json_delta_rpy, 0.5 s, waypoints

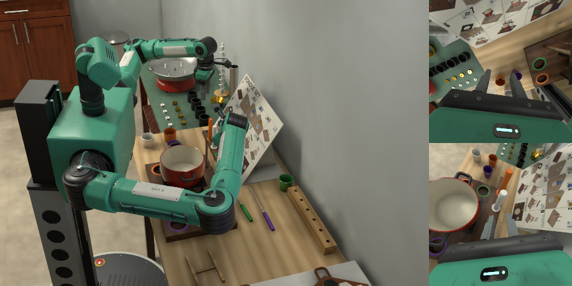R 460 132 259, -21 62 -75, 71 63 33, 25. L 382 474 253, 0 -1 -100, -26 -97 1, 44. Base. Camera 478 -1348 1309, -2 81 -58, 100 4 2

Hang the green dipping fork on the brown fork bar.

{"right": {"position": {"x": 23.2, "y": -20.0, "z": 3.6}, "rotation": {"roll": 2.9, "pitch": -24.7, "yaw": 29.3}}, "left": {"position": {"x": -0.2, "y": 0.0, "z": 0.1}, "rotation": {"roll": 0.0, "pitch": -0.1, "yaw": 0.1}}, "base": {"forward": 0.2, "left": 0.0, "turn_left": 0.0}}
